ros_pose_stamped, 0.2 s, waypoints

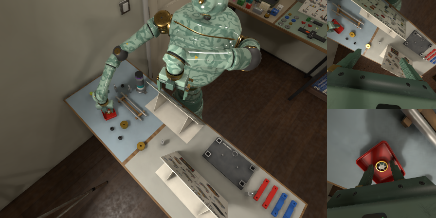R 506 -461 802, 0 0 -100, -50 87 0, 45. L 476 -3 1294, 0 0 -100, 0 100 0, 110. Base. Camera 903 134 1941, -45 -18 -87, -42 91 2
right_pose: {position: {x: 0.5065, y: -0.4612, z: 0.8016}, orientation: {x: -0.260, y: 0.966, z: -0.002, w: 0.001}}
right_gripper: {position: 0.0454}
left_pose: {position: {x: 0.4756, y: -0.0025, z: 1.2935}, orientation: {x: 0.001, y: -1.000, z: 0.000, w: 0.001}}
left_gripper: {position: 0.1100}
base: {forward: 0.0000, left: 0.0000, turn_left: 0.000}

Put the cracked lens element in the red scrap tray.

right_pose: {position: {x: 0.5065, y: -0.4604, z: 0.8110}, orientation: {x: -0.259, y: 0.966, z: -0.002, w: 0.001}}
left_pose: {position: {x: 0.4755, y: -0.0024, z: 1.2936}, orientation: {x: 0.000, y: -1.000, z: 0.000, w: 0.001}}
base: {forward: 0.0000, left: 0.0001, turn_left: 0.000}
